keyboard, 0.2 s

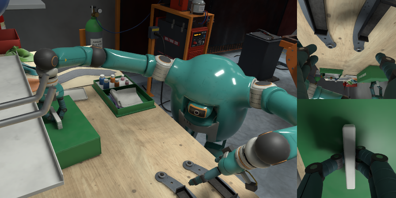R -311 554 753, -1 100 0, 83 1 56, 0, tips 0 -2 141, 12 4 144, -12 4 144. L 218 546 524, -36 82 44, -78 0 -63, 110, tips 0 65 146, 12 -62 147, -12 -63 147. Base. Camera 654, 4 51 86, 100 -7 0

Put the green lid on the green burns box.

R> d1 r3
